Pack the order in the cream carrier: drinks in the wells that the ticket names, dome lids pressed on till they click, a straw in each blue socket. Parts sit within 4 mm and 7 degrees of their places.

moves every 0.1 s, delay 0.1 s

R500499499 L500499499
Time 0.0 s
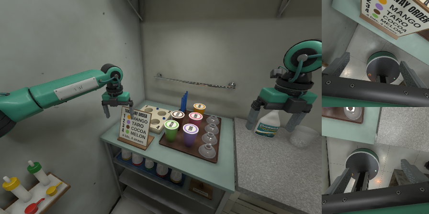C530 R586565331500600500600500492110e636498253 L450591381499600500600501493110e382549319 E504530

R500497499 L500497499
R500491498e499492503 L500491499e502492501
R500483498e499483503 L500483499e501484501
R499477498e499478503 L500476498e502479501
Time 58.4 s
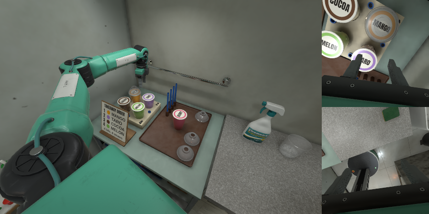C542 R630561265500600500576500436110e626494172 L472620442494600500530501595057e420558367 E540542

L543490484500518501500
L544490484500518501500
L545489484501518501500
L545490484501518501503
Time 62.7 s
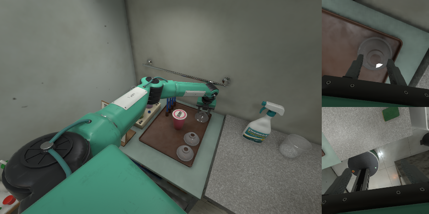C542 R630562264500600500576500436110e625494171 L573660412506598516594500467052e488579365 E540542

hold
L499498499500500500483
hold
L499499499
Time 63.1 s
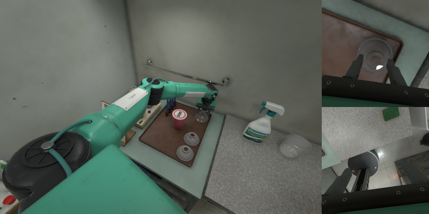C542 R630562264500600500576500436110e625494172 L573660413506599516594500467042e489579365 E540542

hold
hold
hold
L498491500500500500493
L497482499
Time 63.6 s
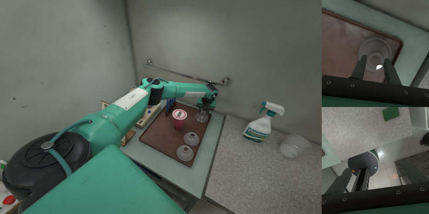C542 R630562264500600500576500436110e625494172 L573660413506599516594500467037e488579366 E540542

L492471498500499500500
L484463497500498500506
L475458497500497500500
L469459496500496500500
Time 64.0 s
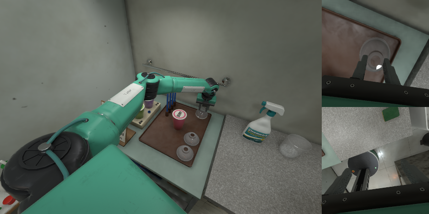C542 R630562264500600500576500436110e625494171 L568647412506598517595500469034e478570370 E540542

L465460495500495500500
L463461494499494500500
L460465492499494500500
L457470490499494501500
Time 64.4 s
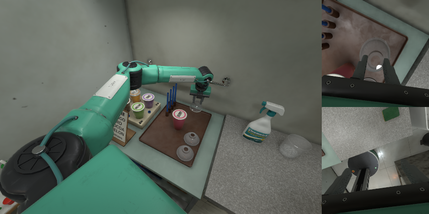C542 R630562264500600500576500436110e625494172 L553630410505598517597499476034e460562373 E540542

L454478487499494501500
L451484485500494500500
Re501500504 L449490485500494500500e453493495
L449494485499494500500
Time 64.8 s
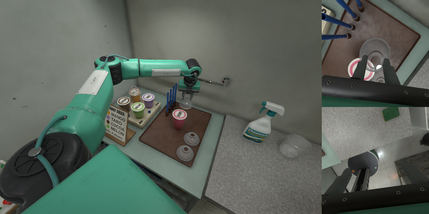C542 R630562264500600500576500436110e625494172 L533621404503598518599500485034e438558372 E540542

L449497486499494501500
L448498490500493501500
L448498499500493500500
L449499508499493500500
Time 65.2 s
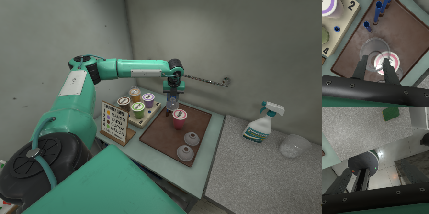C542 R630562265500600500576500436110e626494172 L511620399501598518600500495034e418557366 E540542

L454500520499493501500
L459500530500493501500
L465500537500493500500
L469500541500493500500e495498498
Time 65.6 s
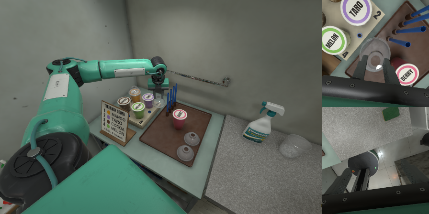C542 R630562265500600500576500436110e626494172 L492620410499599517600500506034e408558362 E540542

L472500542501493500500e501498502
L474499540501493500500e504500502
L479500534501495500500e506501504
L484500526501496500500
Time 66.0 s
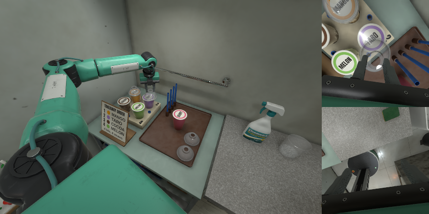C542 R630562265500600500576500436110e626494172 L479620428498599516599500516034e408558362 E540542

L491504514
L497507505
hold
L500500499
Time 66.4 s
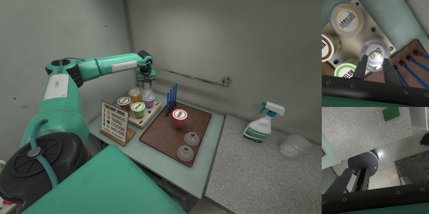C542 R630562265500600500576500436110e626494172 L476623434497599517598500519034e409559362 E540542

hold
L500499498
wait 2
L501498498
hold
L501498498
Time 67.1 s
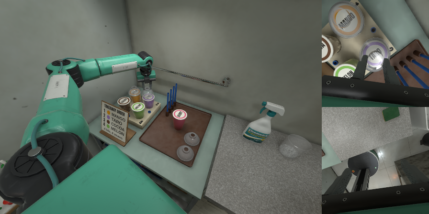C542 R630562265500600500576500436110e626494172 L476623434497598517598500519034e409559362 E540542

hold
hold
hold
L500504499
L501509498
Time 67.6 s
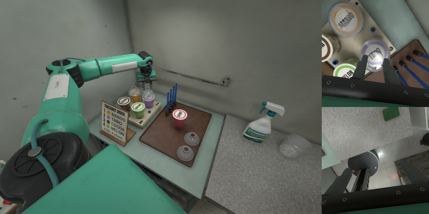C542 R630562265500600500576500436110e626494172 L476623434497598517598500519034e409559362 E540542

L501511498
L500511498
L500509498
L500506499500500500510
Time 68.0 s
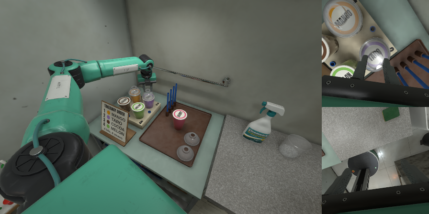C542 R630562265500600500576500436110e626494172 L477628434497598517598500518034e410560363 E540542

L500502499500500500504
hold
hold
hold
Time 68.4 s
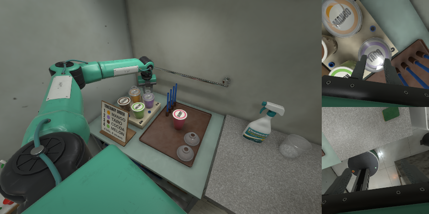C542 R630562265500600500576500436110e626494172 L477630434497599517598500518038e410560363 E540542

hold
L500499498500500500497
L500499499500500500509
hold
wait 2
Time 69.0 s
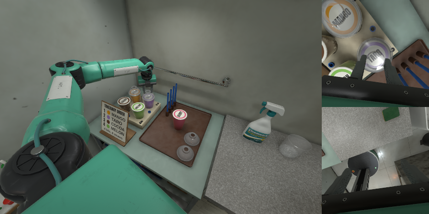C542 R630562265500600500576500436110e626494172 L477630434497599517598500518040e410560363 E540542

L499502498
L499505498
L500507498
L500508498
L499510499500500500507
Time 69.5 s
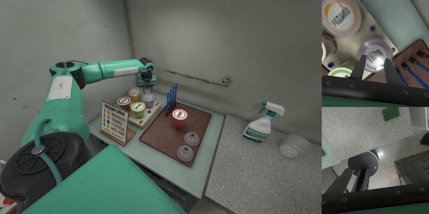C542 R630562265500600500576500436110e626494172 L477631434497598517598500518040e410561363 E540542

L499512500
L499512500
hold
hold
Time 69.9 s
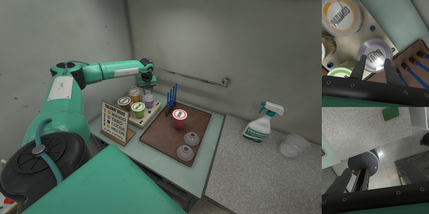C542 R630562265500600500576500436110e626495173 L477632435497598518598499519040e411561364 E540542

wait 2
L498505500
L498500500499500500514
L499499500
L499499499
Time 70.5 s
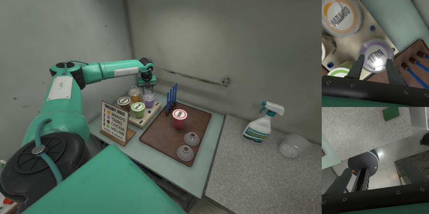C542 R630562265500600500576500436110e626494172 L477632434497599517598500519054e410561363 E540542

hold
L499495497
L500490497
L502485495
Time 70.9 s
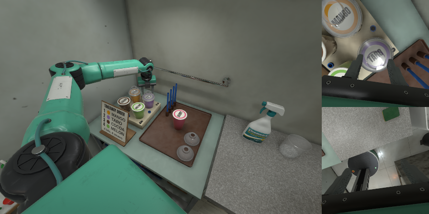C542 R630562265500600500576500436110e626494172 L477630433497599517598500519054e410561363 E540542

L506485489
L510487482499499500503
L518490473498498500500
L525494465498498500503e506496504
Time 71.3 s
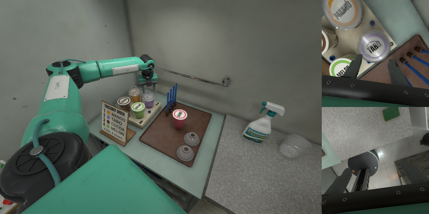C542 R630562265500600500576500436110e626494172 L481625426497599515598500520057e409560362 E540542

L530499461497498500500e510497505
L532502460497497499500e512500506
L534504461497497499500e515502507
L535505462497498499505e520502509
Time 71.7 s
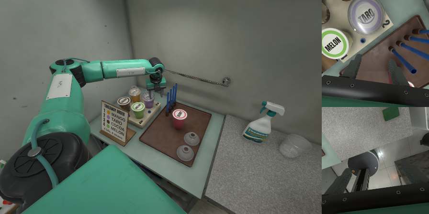C542 R630561265500600500576500436110e626494172 L495626410497599512597500524060e413559364 E540542

L537506463498498500500
L537507464498497500500
L538507466497498499500
L538507467497498499500
